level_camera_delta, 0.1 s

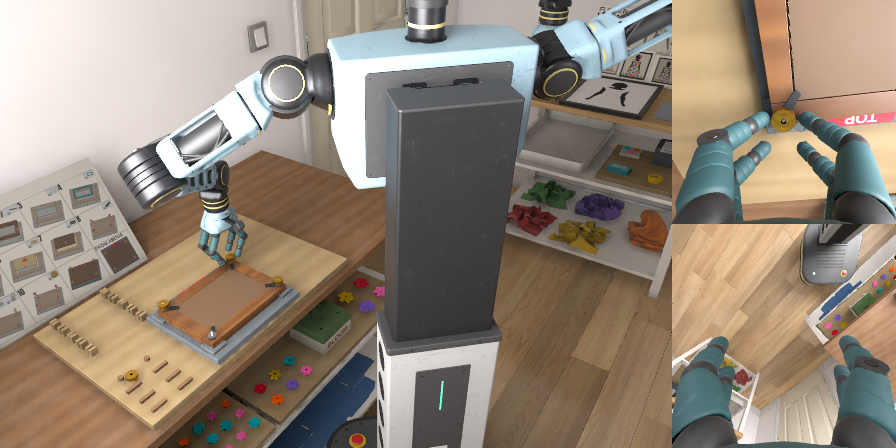R 462 480 1301, 0 100 0, -99 0 -14, 112, tips 19 -66 131, 19 66 131, -19 66 131, -19 -66 131. L -306 830 1146, 0 100 0, -69 0 -72, 30, tips 19 23 131, 19 -23 131, -19 -23 131, -19 23 131. Base. Camera 904, -2 55 83, 100 4 0

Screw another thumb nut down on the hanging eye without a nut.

R500500500t500500500i500500500m500500500r500500500 L496500490500430500499t500500500i500500500m500500500r500499500 B500500500
